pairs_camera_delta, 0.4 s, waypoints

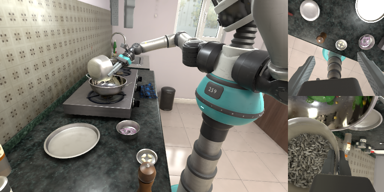R -193 -120 833, -66 70 -29, 70 44 -56, 6. L -51 -167 337, -8 90 44, -46 -42 78, 80. Camera 529, 8 -90 -44

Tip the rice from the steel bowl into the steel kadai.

R: position x=+6 y=-4 z=+10 rotation rx=-12.6 ry=-0.8 rz=+1.5 grip=-6 | L: position x=+0 y=+0 z=+0
